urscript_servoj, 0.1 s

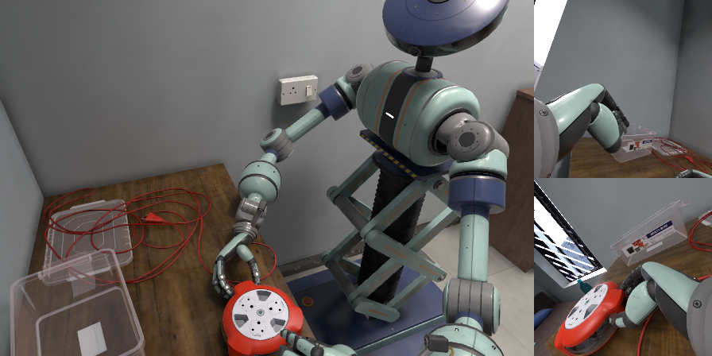R joints 56 9 -74 73 35 -14 94, 612 199 37, -6 93 -37, 99 9 6, 49, tips 19 15 124, 21 78 126, 4 80 126, -12 73 121. L joints 36 40 19 68 107 -72 -21, 617 451 224, 35 -86 -37, -78 -5 -62, 0, tips 21 -44 80, 18 -48 125, 6 -43 74, -10 -40 66. Torso joints 269. Camera 755 716 708, -30 -77 -57, -93 36 1
servoj([0.9734, 0.1627, -1.2973, 1.2805, 0.6174, -0.2398, 1.6393]) # right
rq_move(126) # right
set_thumb([0.019, 0.015, 0.124]) # right
set_index([0.021, 0.078, 0.126]) # right
set_middle([0.004, 0.080, 0.126]) # right
set_ring([-0.012, 0.073, 0.121]) # right
servoj([0.6253, 0.6912, 0.3338, 1.1820, 1.8627, -1.2652, -0.3750]) # left
rq_move(255) # left
set_thumb([0.021, -0.044, 0.080]) # left
set_index([0.018, -0.048, 0.125]) # left
set_middle([0.006, -0.043, 0.074]) # left
set_ring([-0.010, -0.040, 0.066]) # left
set_torso([0.269])

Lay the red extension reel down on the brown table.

servoj([1.0070, 0.1686, -1.3145, 1.3037, 0.6424, -0.2980, 1.6572]) # right
rq_move(164) # right
set_thumb([0.021, 0.055, 0.112]) # right
set_index([0.020, 0.055, 0.120]) # right
set_middle([0.004, 0.065, 0.122]) # right
servoj([0.6048, 0.6834, 0.3427, 1.2093, 1.8633, -1.2570, -0.3692]) # left
